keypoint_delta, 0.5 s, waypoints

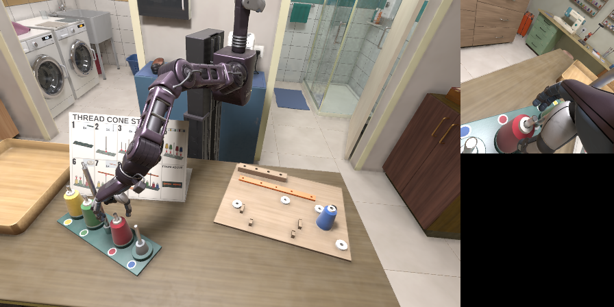R -268 541 403, 4 99 -14, -98 1 -19, 51, tips 12 7 105, 20 71 106, 6 71 106, -8 34 54, -18 33 49. Base. Camera 1516, 5 61 79, 100 -7 0

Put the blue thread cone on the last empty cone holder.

R500499498495500500504500501t500499500i500500500m500501500r500500501l501500501 B500500500
